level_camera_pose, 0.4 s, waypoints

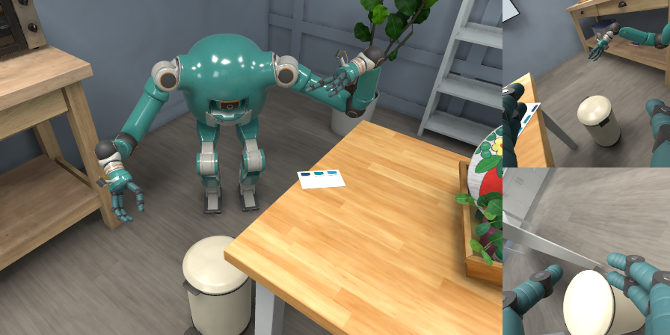R -366 854 827, 47 50 -73, -76 65 -4, 47, tips 0 -34 145, 12 30 147, -12 30 147. L 232 585 1138, -83 31 -47, -33 41 85, 126, tips 0 75 145, 12 -74 147, -12 -74 147. Camera 1468, 0 63 78, 100 -1 0
R409714457547550427424565496047t500500500i500500500m500500500 L558646535417531453467541585126t500500500i500500500m500500500

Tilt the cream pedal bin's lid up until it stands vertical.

R419734447547552428431572507046t500502501i500501500m500501500 L558646534417531453467541585126
